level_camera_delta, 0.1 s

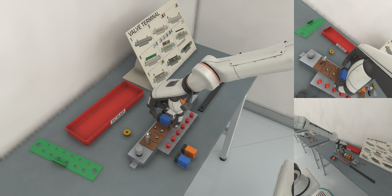R 57 772 693, 1 100 -1, -83 2 56, 42, tips 22 23 176, 22 110 178, 9 61 105, -15 57 94, -30 56 85. Base. Camera 1695, -1 69 72, 100 1 0

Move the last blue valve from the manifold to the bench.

R499509527501500501501t500500500i500500500m500500500r500500500l500500500
